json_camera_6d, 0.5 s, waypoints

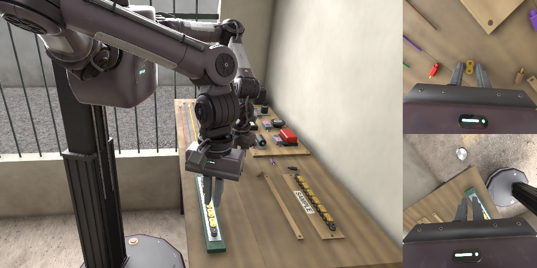R 25 140 638, -2 90 44, -95 -16 28, 10. L 141 98 1144, -3 90 44, 72 32 -61, 27. Base. Camera 596, 2 -90 -44
{"right": {"position": [0.025, 0.140, 0.638], "rotation": [-0.326, 0.406, -0.854, -0.945, -0.161, 0.284], "gripper": 0.010}, "left": {"position": [0.141, 0.098, 1.144], "rotation": [0.690, -0.299, 0.659, 0.723, 0.322, -0.611], "gripper": 0.027}, "base": [0.000, 0.000, 0.000]}

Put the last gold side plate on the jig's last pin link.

{"right": {"position": [0.024, 0.140, 0.638], "rotation": [-0.325, 0.407, -0.854, -0.945, -0.161, 0.283], "gripper": 0.010}, "left": {"position": [0.141, 0.098, 1.145], "rotation": [0.695, -0.295, 0.656, 0.719, 0.321, -0.617], "gripper": 0.002}, "base": [0.000, 0.000, 0.000]}
